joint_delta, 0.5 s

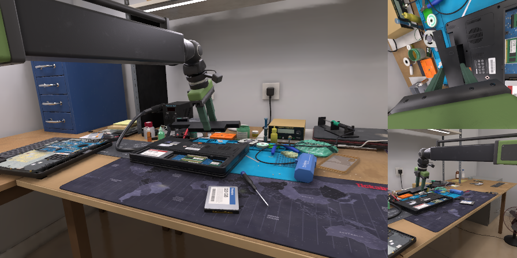R joints 47 376 -4 -69 90, 705 -738 106, 19 -30 -93, -65 68 -35, 48. Torso joints 595. Camera -52 -419 272, 92 -31 -22, -33 -94 -5

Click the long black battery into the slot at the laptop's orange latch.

R503499503503502488
